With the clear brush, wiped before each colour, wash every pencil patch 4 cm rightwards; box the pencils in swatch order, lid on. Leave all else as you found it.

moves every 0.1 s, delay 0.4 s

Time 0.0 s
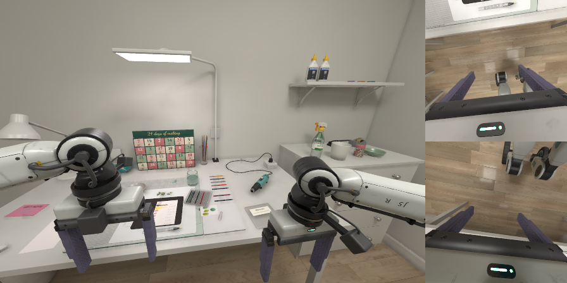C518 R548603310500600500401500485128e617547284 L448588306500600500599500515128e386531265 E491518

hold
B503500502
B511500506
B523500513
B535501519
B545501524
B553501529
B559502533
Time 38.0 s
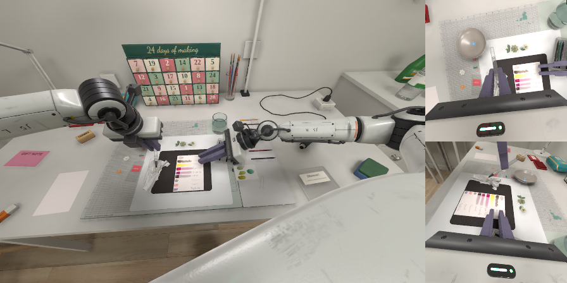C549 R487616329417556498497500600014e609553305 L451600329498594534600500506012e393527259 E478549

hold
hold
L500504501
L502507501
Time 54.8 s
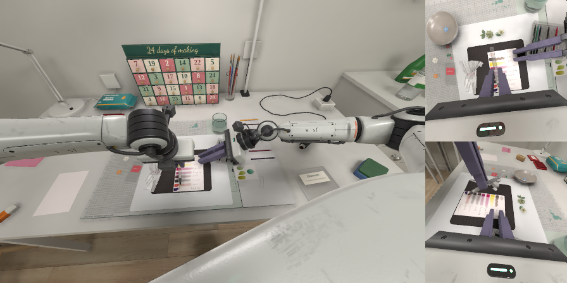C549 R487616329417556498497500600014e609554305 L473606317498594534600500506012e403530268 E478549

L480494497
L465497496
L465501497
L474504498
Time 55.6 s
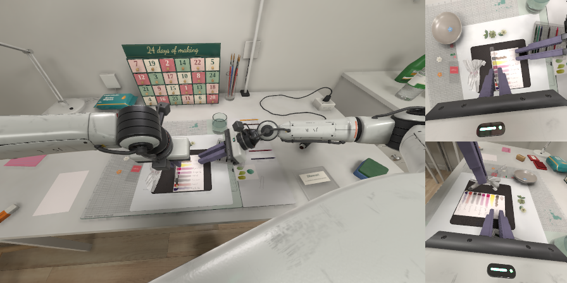C549 R487616329417556498497500600014e609554305 L468604316498594534600500506012e401528266 E478549

L520501501
L524500502
L526500502
L523499502
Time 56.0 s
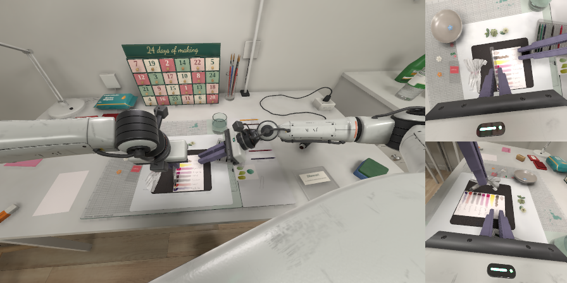C549 R487616329417556498497500600014e609554305 L468606316498594534600500506012e400529265 E478549

L513495501
L502490499
L498486494
L499485490
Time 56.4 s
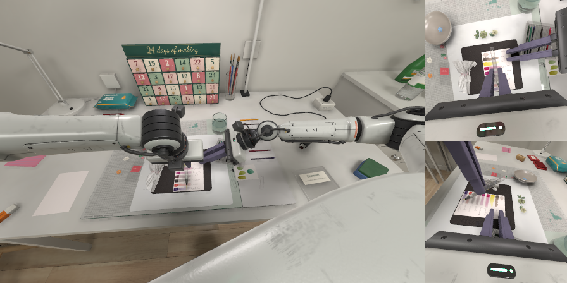C549 R487616329417556498497500600014e609553305 L478606316498594534600500506012e408529271 E478549

L500489493
hold
hold
hold
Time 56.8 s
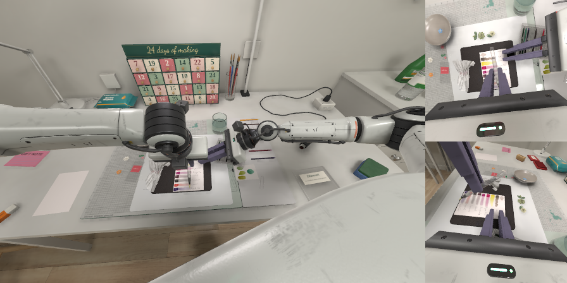C549 R487616329417556498497500600014e609554305 L480601315498594534600500506012e410527272 E478549

R505497500500500498500 L499502497498495500500
R512491500500500496500 L499504494495490499500
R525484500500500492500 L499505492494486499500
R539483501500500486500 L499505491493484499500
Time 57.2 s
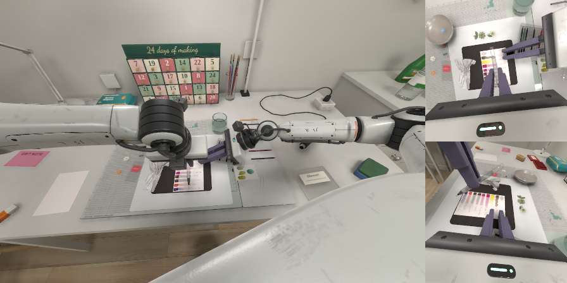C549 R487616329417556498497500600014e609554305 L480599313498594534600500506012e409525271 E478549

R548482502500500482500 L499505491493483498500
R552483503500500481500 L499505491493483497500
R552486508500500481500 L499505491493484497500
R550490515500499480503 L500505491493484497500
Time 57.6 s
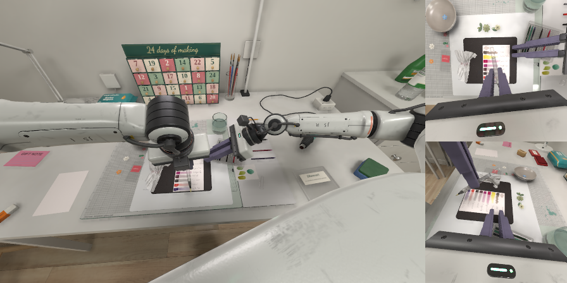C549 R495611329423564498497500600014e613549302 L479601311494596527598500522012e411526272 E478549

R547497526500499480500 L500506491494483496500
R543503536501499481505e490495514 L500506491494483496500
R538508543501498482500 L500505491494484496500
R536510547500498483500 L501505491494484495500
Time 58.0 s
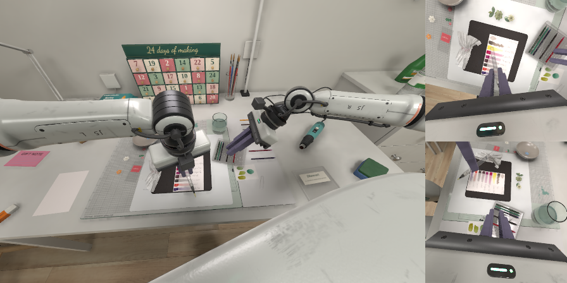C549 R517604331443582499498500600014e620541296 L479603307493599514589500546012e413529273 E478549

R534512547500499483500 L501505492495483495500
R533512548501499483504 L501505492495483495500
R532511546502498484500 L501505491495484494500
R529510542502498486500 L501504492496484493500
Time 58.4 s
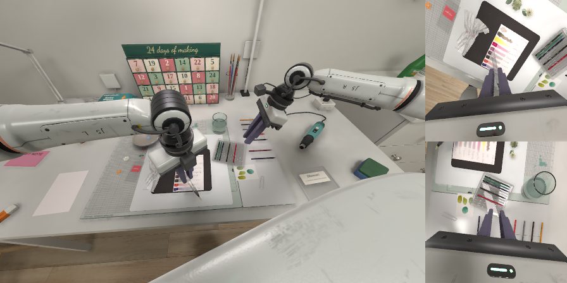C549 R535606347468595499496500600019e617539300 L479605303496600504575500567012e412532273 E478549

R521508531501499489500 L502504492496483493500
R513505519501500492500 L502505492496483494500
R506502509 L502505493497484493500
R502501503 L502504493498484493500
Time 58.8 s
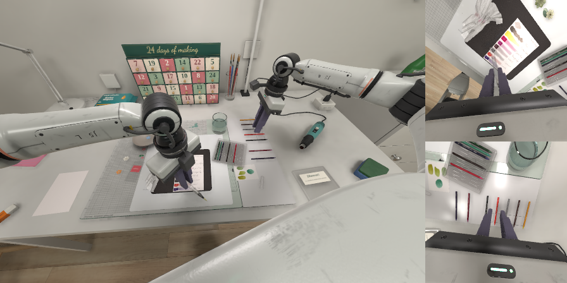C549 R549610367490600499494500600023e606539310 L480608299505600497555500583012e408535271 E478549

L502504494498484493500
L502505494498484493500
L501504494499483493500
L501504494499483493500
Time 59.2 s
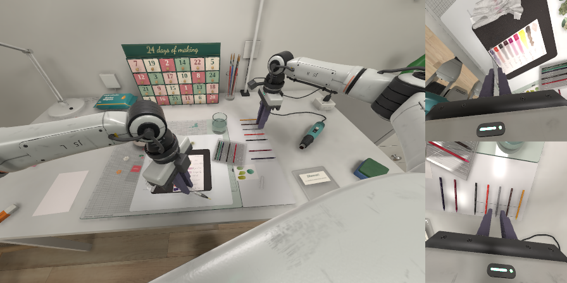C549 R554612374500600500494500600023e600540314 L480610296517598494533500594012e402540267 E478549

L501503495500486493500
L501503496500488494500
L501502498500493497500e494500494
hold
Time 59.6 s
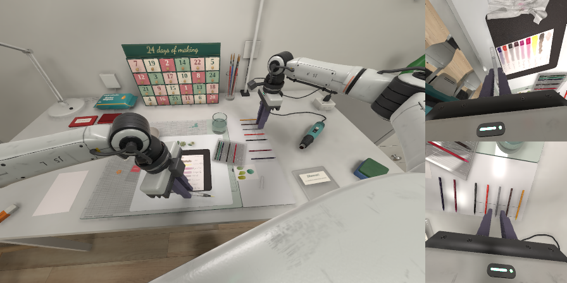C549 R554612374500600500494500600023e600540314 L481611293528596498508500600012e396544262 E478549

hold
hold
R500507501 L500505500
R500514501 L500511500
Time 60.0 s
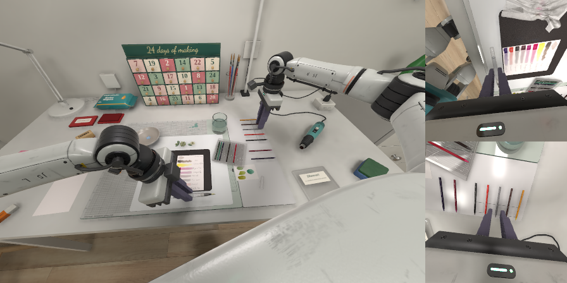C549 R554612374500600500494500600023e600540314 L482613292534594502493500600012e391546257 E478549

R500517501 L500513500
R500515501 L500511500
R500508500 L500506500
R500503500
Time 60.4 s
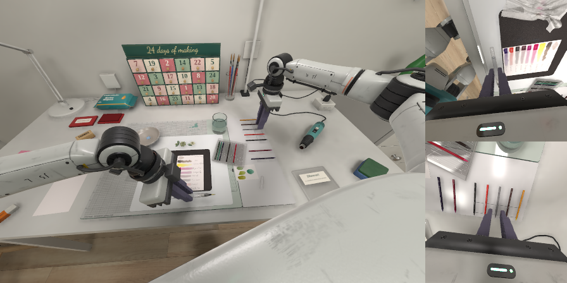C549 R554614375500600500494500600023e600540315 L482614292534594502494500600012e391546257 E478549

hold
R501500500500500500477 L500500500500500500508
hold
hold
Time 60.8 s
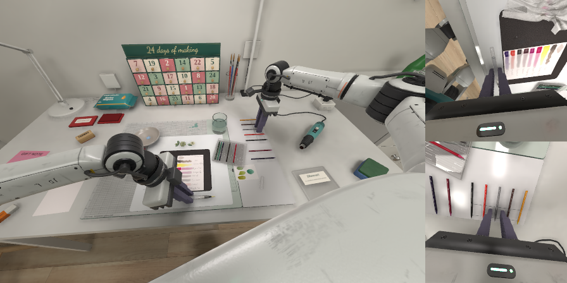C549 R554619375500600500494500600023e599542315 L482618292534594502494500600012e391549257 E478549

hold
hold
hold
L500499500
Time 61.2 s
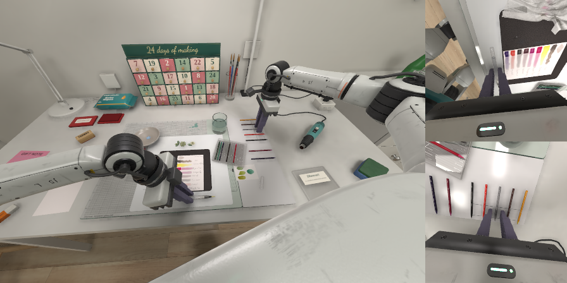C549 R554619375500600500494500600023e599542315 L482618292534594502494500600012e392549257 E478549

R499494500500499500500 L499493500
R499487499500498500500 L498485500
R496482494500494499500 L492474501500502502500
R493481489500488499500 L483466502500504504500
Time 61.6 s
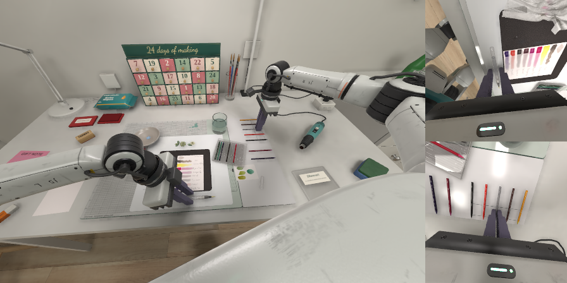C549 R554619375500600500494500600004e599542315 L482618292534594502494500600020e391549257 E478549

R490486486500484499500 L468470503500507508500
R489494484500483498500e501494500 L455477504500509511500
R488499484500482498500 L449482506500510513500
R488500484500482499500 L447485507500511513500
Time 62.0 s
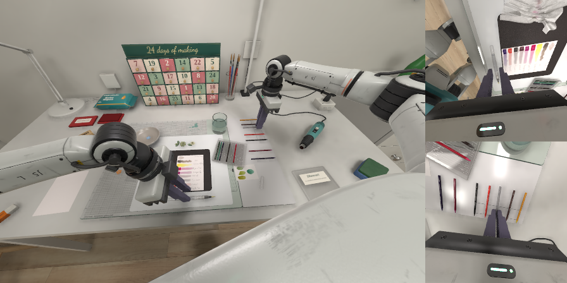C549 R553614373500600500487500599004e600541314 L479609292532595502496500600020e391545257 E478549

R489500484500482499500 L449487507501511513500
R489500483500482499500 L454487506502510512500
R489500484501483499500 L466490505502507509500
R489501484501483499500 L479494503501504506500
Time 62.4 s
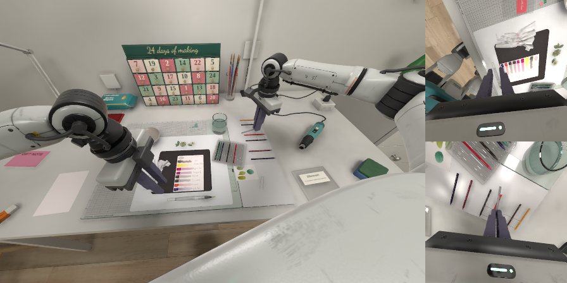C549 R548611366503600502461500592004e601539314 L460600294517599499509500600020e387536253 E478549

R488501484500482499500 L490498501500502503500
R488500484500482499500
R489500484501482499500
R489500484502482499500 L500500500
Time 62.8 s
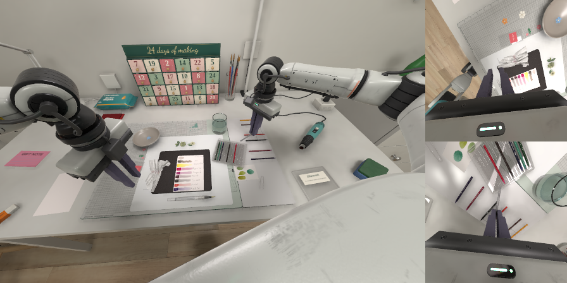C549 R544611359504600504439499579004e602539313 L442595297502600500522499598020e383530249 E478549

R488500484501483499500
R488500484501483499500
R488500484501482499500
R489500485501483500500
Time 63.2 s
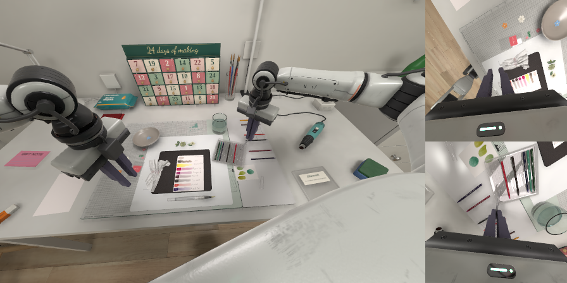C549 R539611352504600506419500559004e602539313 L441595297500600500523500597020e383530248 E478549

R490500487501486500500
R492501490501489500500
R496501495500493500500e499496501
R499500499500498500500
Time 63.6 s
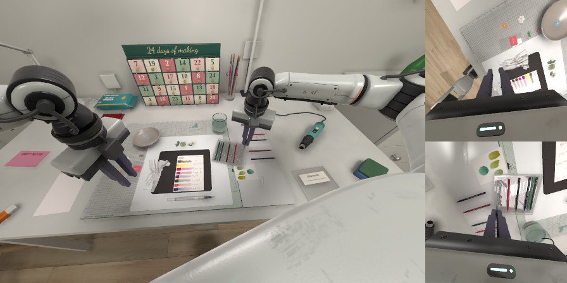C549 R533611345504599510407500536004e602539313 L441595297500600500523500597020e383530248 E478549

R500499500
hold
hold
hold
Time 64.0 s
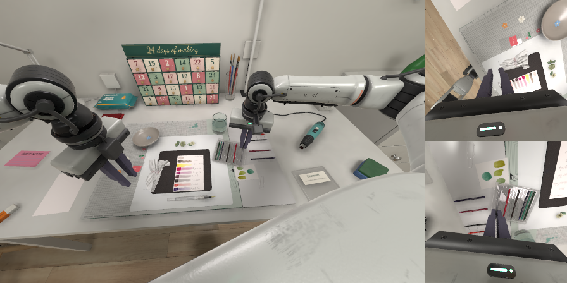C549 R531611342502599511402500522004e601538314 L441594297500600500523500597020e383529248 E478549

hold
R500505502
R500510503501500500500
R499512502
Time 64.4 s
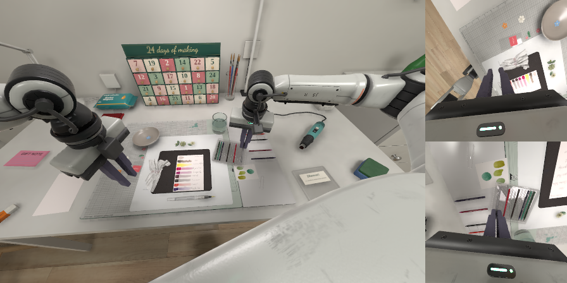C549 R531611342502599511403500523004e601538314 L441594297500600500523500597020e383529248 E478549

R500511501500500499510
R500506501500500500508
hold
hold
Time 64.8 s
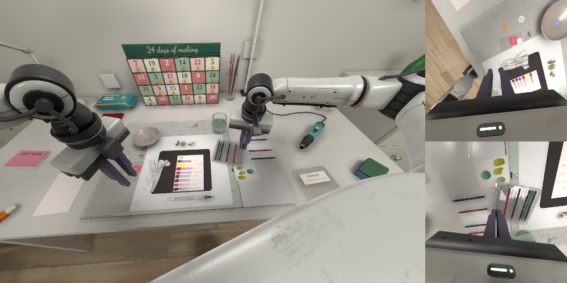C549 R531614343502599512403500523004e601539314 L441594297500600500523500597020e383529248 E478549

R500499500
R501493500
R502487501500503500500
R506487503499509500500
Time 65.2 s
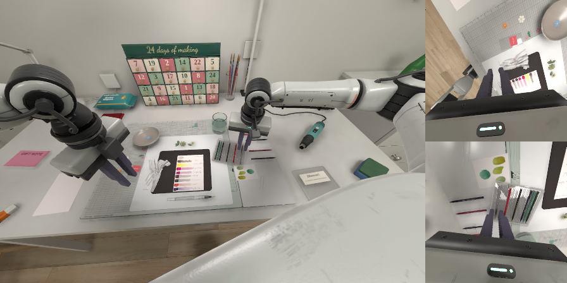C549 R531616343502599512403500523012e601540314 L441594297500600500523500597020e383529248 E478549

R511491506499515500500
R513496507498519500503
R514500507498520500504
R514501507498519501500
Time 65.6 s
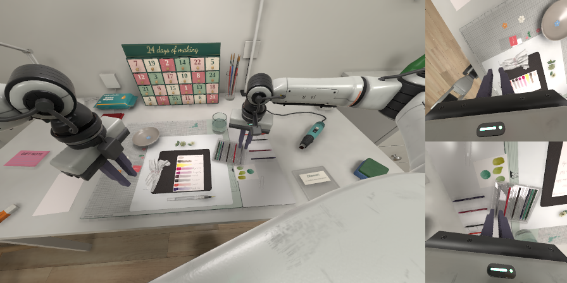C549 R531612343503599512403499526012e601539314 L441594297500600500523500597020e383529248 E478549

R513501507499519501505
R513501508499519501500
R513501508499519501500
R513501507499519501500
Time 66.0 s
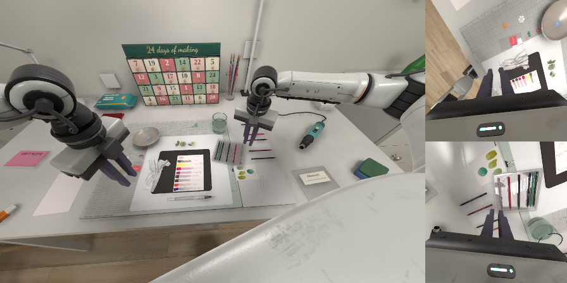C549 R537611346505600508414500552012e603538313 L441594297500600500523500597020e383529248 E478549

R513501507499519501503
R513501507499519502500
R513501508499519502500
R512501508499519501500
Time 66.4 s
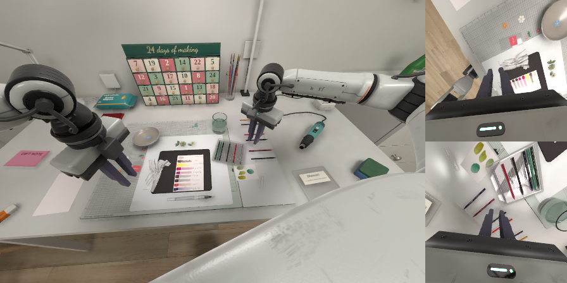C549 R543611350505600505433500574017e605539311 L441594297500600500523500597020e383529248 E478549

R512501508499519501503
R512501507500519502500
R512501507500519502500
R511501507500516502500
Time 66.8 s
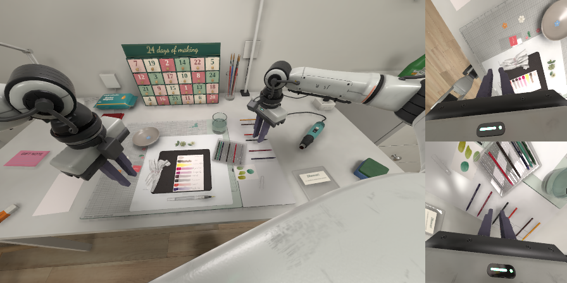C549 R548612353503600502457500590020e607539309 L441594297500600500523500597020e383529248 E478549

R509501506500513501500
R505500503500508500500
Re501495500
Le500497500
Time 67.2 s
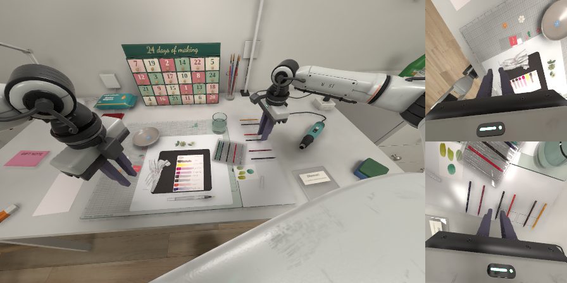C549 R554612356501600500484500599023e609539307 L441594297500600500523500597020e383529248 E478549

Re500498500
hold
L500501500
R500501500
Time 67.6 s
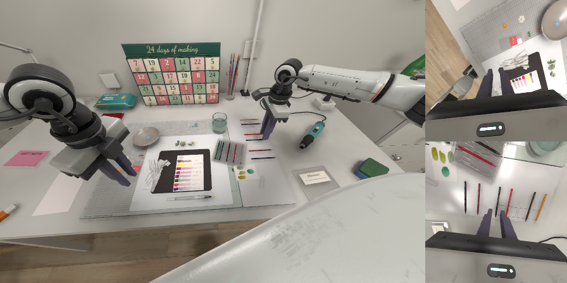C549 R555612357501600500494500600023e610538306 L441594297500600500523500597020e383529248 E478549

R500507500
R501514501
R500516501
R500514500
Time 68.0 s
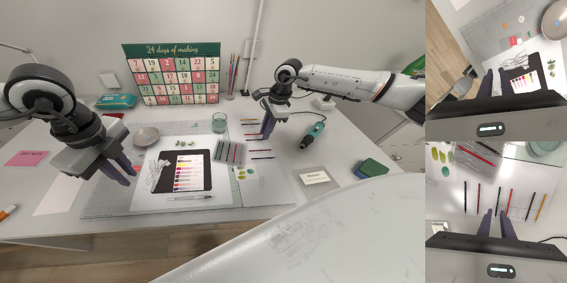C549 R555612357501600500493500600023e610538306 L441594297500600500523500597020e383529248 E478549

R500509500
hold
hold
R500500500500500500477
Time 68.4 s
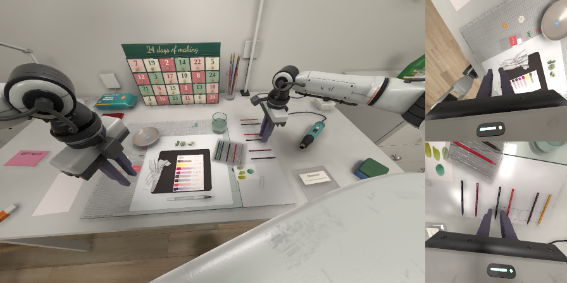C549 R555618357501600500493500600023e610539307 L441594297500600500523500597020e383529248 E478549

hold
hold
hold
hold
